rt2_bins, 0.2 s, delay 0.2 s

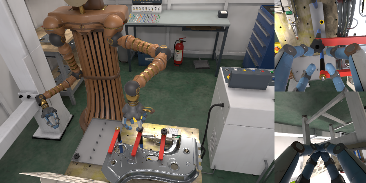R 466 -279 -6, 58 58 -58, -7 74 67, 6, tips 0 -14 178, 11 -2 179, 1 11 179, -10 -1 179. L 714 461 336, 0 0 -100, 83 55 0, 47, tips 0 33 178, 34 -1 178, -2 -33 178, -33 2 178. Base. Camera 1513 615 1233, -78 -12 -62, -12 99 -5

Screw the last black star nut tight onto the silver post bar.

0 128 128 128 128 128 128 255 128 128 128 128 128 128 128 128 128 128 128 128 130 103 128 128 128 191 191 128 128 128 127 129 129 128 128 128 128 128 128 128 128 128
